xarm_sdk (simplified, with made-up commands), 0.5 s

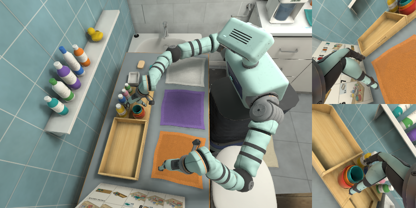R 705 15 910, 0 -1 -100, 100 -7 0, 81, tips 12 -10 103, 18 87 105, 3 89 105. L 581 365 949, 0 0 -100, -99 16 0, 78, tips 12 7 104, 17 -82 106, 3 -85 105. Base. Camera 588 478 1693, 1 -50 -86, -98 18 -11
right.set_servo_cartesian([705.3, 14.9, 910.2, 179.8, 0.3, 86.0])
right.set_gripper_position(850)
right.move_thumb(12.3, -9.9, 103.3)
right.move_index(17.9, 86.6, 105.1)
right.move_middle(3.1, 89.0, 105.2)
left.set_servo_cartesian([581.5, 364.6, 948.7, -179.8, 0.2, -99.0])
left.set_gripper_position(827)
left.move_thumb(12.2, 7.2, 104.3)
left.move_index(17.5, -82.2, 106.3)
left.move_middle(3.2, -85.5, 105.3)
base.move(0.0, 0.0, 0.0)

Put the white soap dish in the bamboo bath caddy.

right.set_servo_cartesian([689.5, -38.9, 942.3, 179.9, -0.1, 83.9])
right.move_thumb(12.3, -10.9, 103.0)
right.move_index(17.9, 88.4, 104.5)
right.move_middle(3.2, 89.7, 105.0)
left.set_servo_cartesian([581.5, 364.5, 948.6, -179.8, 0.3, -98.9])
left.set_gripper_position(823)
left.move_thumb(12.4, 6.5, 104.7)
left.move_index(17.6, -85.7, 105.0)
left.move_middle(3.3, -85.9, 105.3)
base.move(-0.1, 0.0, 0.0)
